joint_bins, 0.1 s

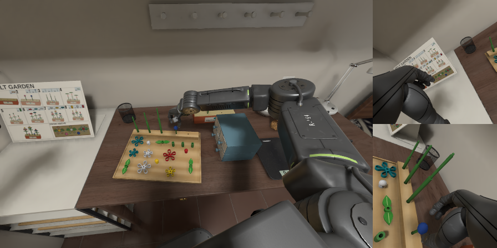R joints 90 44 -107 98 60 -45 49, 585 -144 115, 0 0 -100, 94 35 0, 33, tips 12 16 105, 20 62 106, 5 62 105, -8 34 55, -18 33 50. L joints 156 77 -133 119 88 -74 40, 459 336 353, 0 0 -100, -100 0 0, 81, tips 13 10 103, 18 -89 104, 3 -90 105, -11 -90 102, -24 -88 86. Torso joints 672. Base. Head -21 46. Camera 129 -28 594, 65 -25 -72, -35 -93 0

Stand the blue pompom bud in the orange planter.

127 127 125 126 125 131 131 106 128 128 128 128 128 128 128 128 128 128 128 128 128 128 128 128 128 128 128 128 128 128 255 128 128 128 128 128 128 128 128 128 128 128 128 128 128 128 128 128 128 128 128 128
